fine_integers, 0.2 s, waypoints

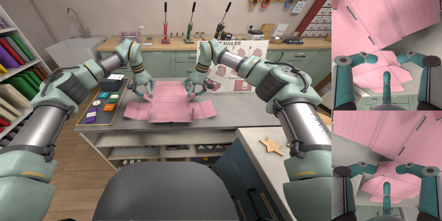R 624 -145 904, 1 18 -98, -1 98 18, 45, tips 0 -32 131, 26 15 133, -26 15 132. L 621 101 903, 1 -19 -98, -1 98 -19, 46, tips 0 32 132, 26 -15 133, -26 -15 133. Base. Head 0 45. Camera 106 0 1294, 70 0 -71, 0 -100 0
62426,-14550,90368,-142,31200,2844,4524,0,-3187,13133,2605,1515,13252,-2571,1517,13224,62096,10135,90339,-242,31180,-2932,4581,0,3247,13192,2627,-1513,13276,-2616,-1454,13294,0,0,0,-7,7851

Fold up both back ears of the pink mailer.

62351,-10796,91270,-223,31285,3088,3964,0,-2283,13076,2610,1527,13244,-2582,1516,13216,62064,6354,91290,-137,31236,-3095,3918,0,2290,12973,2632,-1524,13268,-2554,-1448,13278,-7,-72,1,-58,7812
